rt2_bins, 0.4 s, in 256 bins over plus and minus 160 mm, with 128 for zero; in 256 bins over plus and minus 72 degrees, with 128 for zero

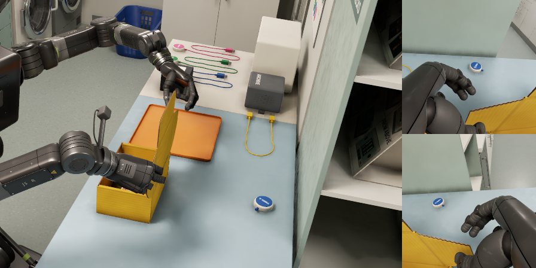R 650 -61 1080, -10 74 -67, 99 13 0, 30, tips 15 24 124, 23 69 125, 7 70 125, -10 40 66, -21 39 59. L 552 298 1078, 29 -68 -68, -92 -39 1, 42, tips 15 -18 124, 23 -75 126, 6 -75 125, -10 -41 66, -21 -39 59. Base. Camera 1134 -1016 1853, -30 80 -52, 90 42 12

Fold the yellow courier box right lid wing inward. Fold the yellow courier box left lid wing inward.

0 128 128 128 128 128 128 176 128 128 128 128 128 128 128 128 128 128 128 128 128 128 128 128 128 128 128 128 128 144 128 128 128 128 128 128 128 128 128 128 128 128 128 128 128 128 128 128
